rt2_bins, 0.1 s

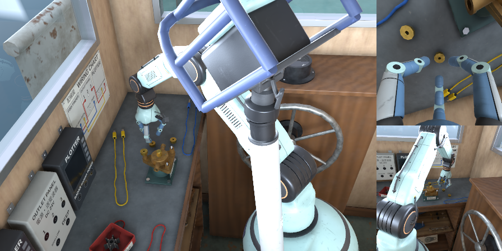R 547 -100 62, 0 1 -100, 55 84 1, 41, tips 0 -29 146, 25 14 146, -25 14 146. Base. Camera -201 651 1010, 45 -60 -66, -83 -56 -5

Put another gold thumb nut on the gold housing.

0 128 128 121 128 128 128 182 128 128 128 128 128 128 128 128 128 128 128 128
